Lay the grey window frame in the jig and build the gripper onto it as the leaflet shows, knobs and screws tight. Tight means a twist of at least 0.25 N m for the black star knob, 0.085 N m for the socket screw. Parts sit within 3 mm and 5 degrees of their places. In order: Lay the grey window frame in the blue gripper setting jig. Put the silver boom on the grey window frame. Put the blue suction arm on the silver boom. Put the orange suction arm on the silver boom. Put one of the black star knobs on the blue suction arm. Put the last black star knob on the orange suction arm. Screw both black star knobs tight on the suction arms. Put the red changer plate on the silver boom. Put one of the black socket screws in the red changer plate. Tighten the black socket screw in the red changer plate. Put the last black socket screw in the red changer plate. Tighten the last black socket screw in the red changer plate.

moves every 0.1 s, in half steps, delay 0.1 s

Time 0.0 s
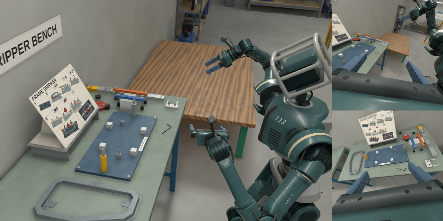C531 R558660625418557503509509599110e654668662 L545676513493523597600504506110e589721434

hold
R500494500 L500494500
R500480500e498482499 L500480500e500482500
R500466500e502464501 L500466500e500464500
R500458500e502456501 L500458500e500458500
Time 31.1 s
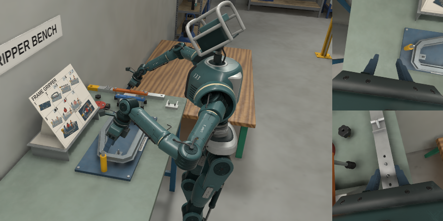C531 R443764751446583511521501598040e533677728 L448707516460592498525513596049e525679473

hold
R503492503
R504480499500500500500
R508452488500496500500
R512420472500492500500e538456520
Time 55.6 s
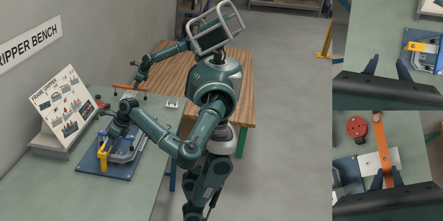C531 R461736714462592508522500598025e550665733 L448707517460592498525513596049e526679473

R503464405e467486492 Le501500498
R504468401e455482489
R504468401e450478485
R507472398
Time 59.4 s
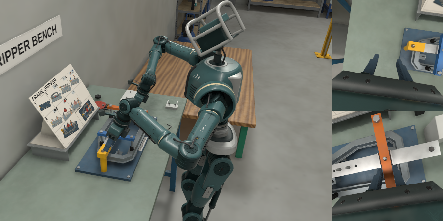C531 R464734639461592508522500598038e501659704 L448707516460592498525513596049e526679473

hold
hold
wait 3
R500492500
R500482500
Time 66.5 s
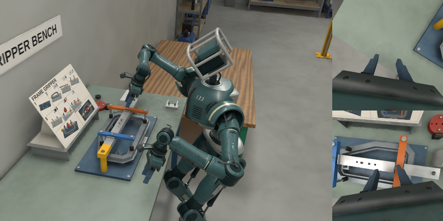C531 R451721638459591494487500599048e483678716 L487733507464592485481509598049e570715493

R427504578500500506505 L499400502509476505500e460464503
R425506578500500506500 L500404500507476504500e468446501
R421508577500500506500 L498412499507480504500e479440500
R418512574500500506500 L501434498506486502500
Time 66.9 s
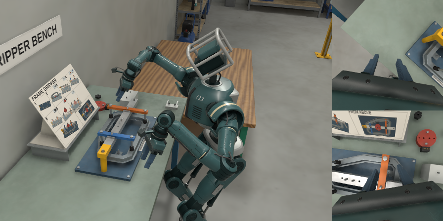C531 R435722656455589494486500599053e489685727 L486712507463591484465501593049e563705494

R416514567498500506505 L501460498504490501500e497464503
R412516564498500506500 L498484499
R412516564500500508500 L500494500
R412518559500500508500e499510502
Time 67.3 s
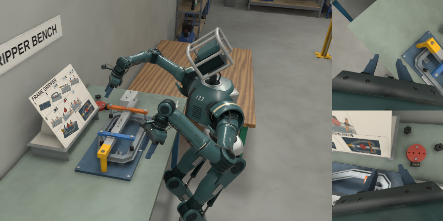C531 R416725671451587493486500599058e491690731 L486707507463592484460500592049e563700494

R409522554498500506500e490506491
R406524549498500506500e482508482
R407530546500500508503e478510477
R406532543500500508500
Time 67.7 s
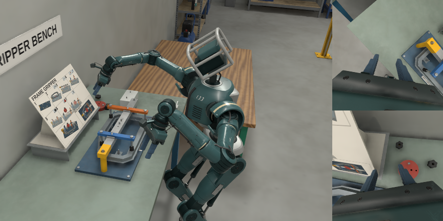C531 R398730682448585492486500599058e487691728 L486707507463592484461500592049e563700494

R405534539498500508500
R411538534498500506500
R421544527500500506500
R444554515
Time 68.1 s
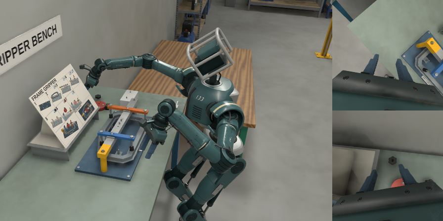C531 R378739691445583492486500599061e479696718 L486707507463592484461500592049e563700494

R467562507499500504500
R485558500
R497546497
R501530498
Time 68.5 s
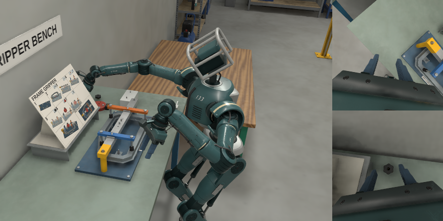C531 R372752693443582492486500599061e477702714 L486707507463592484461500592049e563700494

R501516498
R501508498
hold
hold
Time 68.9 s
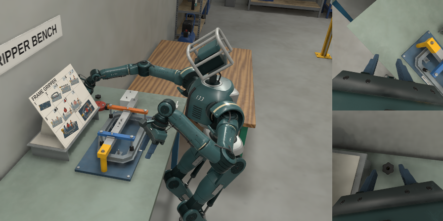C531 R372755693443582492486500599061e477703714 L486707507463592485461500592049e563700494

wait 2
R498502499
R498506499
R496516499
R492524498
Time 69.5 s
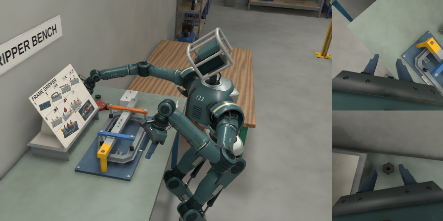C531 R372756693443582492486500599061e476704713 L486707507463592484461500592049e563700494

R488528497
R488530497
R490528497
R494524500
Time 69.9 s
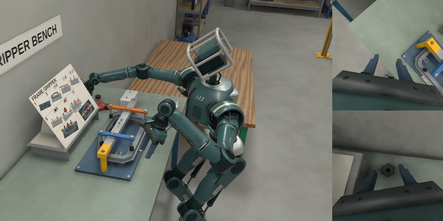C531 R369763692443582492486500599061e474708709 L486707507463592484461500592049e563700494

R496514501
R498508499
hold
hold
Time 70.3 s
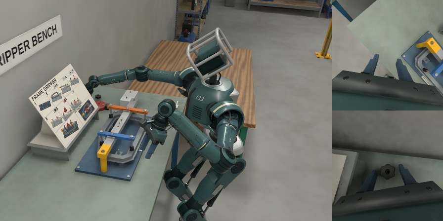C531 R369765692443582492486500599061e474709707 L486707507463592484461500592049e563700494

R500500500500500500460
R500500500500500500460
R500500500500500500460
R500500500500500500460
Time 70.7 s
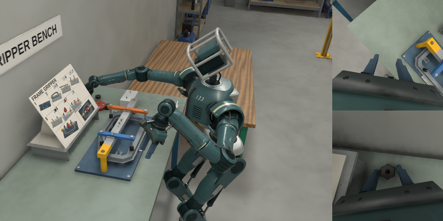C531 R369765692443582492486500599038e474709707 L486707507463592485461500592049e563700494

R500500500500500500460
R500500500500500500490
R500500500500500500490
R500500500500500500490
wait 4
R500490500
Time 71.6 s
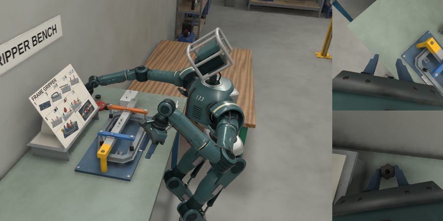C531 R369765692443582492486500599037e474709707 L486707507463592484461500592049e563700494

R500476500
R500456500
R502442501
R502432501
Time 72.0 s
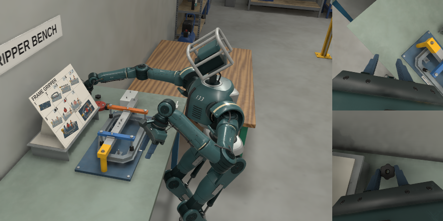C531 R369754692443582492486500599037e474705709 L486707507463592484461500592049e563700494

R505432497
R523438492
R548448487501502498500
R573460480501504498500e541464566
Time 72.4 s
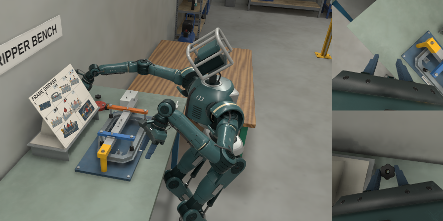C531 R374742690443582492486500599037e478698716 L486707507463592485461500592049e563700494

R590468470 L500500500
R599472462500504500500
R599472460
R597472456499504498500
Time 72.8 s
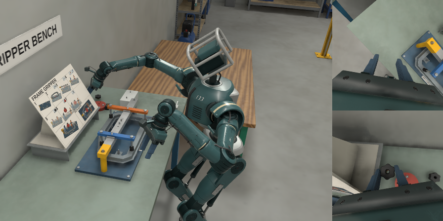C531 R395735683442581494489499599037e488693729 L486707507463592485461500592049e563700494

R592472448499504498500
R590472443501504498500
R587472440501504498500
R582474433501504498500e495480490
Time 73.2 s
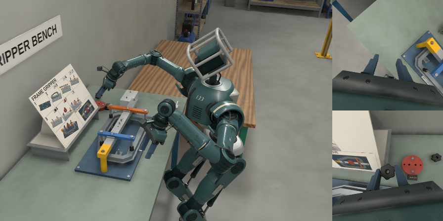C531 R415729670442582496493500600037e491691732 L486707507463592485461500592049e563700494

R578474425499504498500e486470477
R571476421501506498500
R567478415500506500500
R558480411500504500500
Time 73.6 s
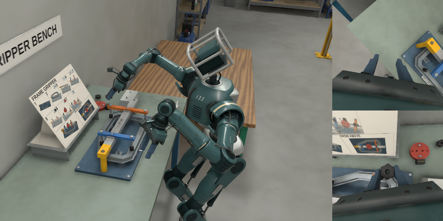C531 R432723651442582498497500600037e486685725 L486707507463592484461500592049e563700494

R552484407501504498500e464462425
R546488401501504498500e465460413
R536488398500504500500e466468402
R531490396500504500500e470472395
